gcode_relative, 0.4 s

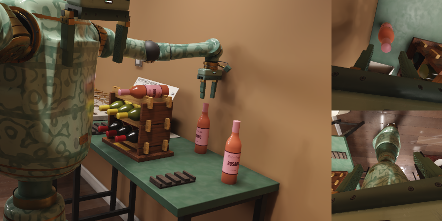R 277 -269 451, -9 12 -99, -48 -88 -7, 110. L 458 642 270, 0 0 -100, -65 -76 0, 55. Base. Camera 524 -883 495, -16 97 -20, 98 18 9

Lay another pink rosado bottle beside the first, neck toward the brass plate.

T2 G91 G1 X0.0 Y0.6 Z-11.5
